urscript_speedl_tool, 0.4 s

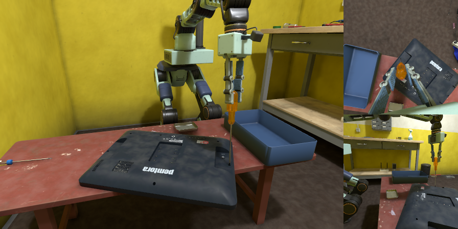R 191 182 633, 2 99 -15, -76 -9 -65, 32. Camera 443, 0 36 93, 100 1 0

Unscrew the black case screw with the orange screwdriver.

speedl(in_tool([-0.002, -0.002, 0.001, 0.02, -0.01, -0.08]), a=5)
rq_move(255)
